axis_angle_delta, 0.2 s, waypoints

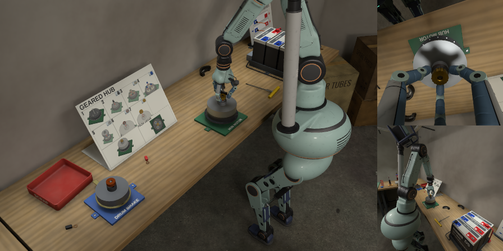R 256 214 137, -2 0 -100, 63 78 -1, 41, tips 0 -29 147, 25 14 147, -24 14 147. Base. Camera -687 1299 1133, 57 -53 -63, -69 -73 -1

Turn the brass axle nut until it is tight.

position: 0.0 0.0 0.0; rotation: 0.00 0.00 1.00 25.5; gripper: 4.0; thumb: 0.0 0.0 0.0; index: 0.0 0.0 0.0; middle: 0.0 0.0 0.0
base: 0.1 0.0 0.0
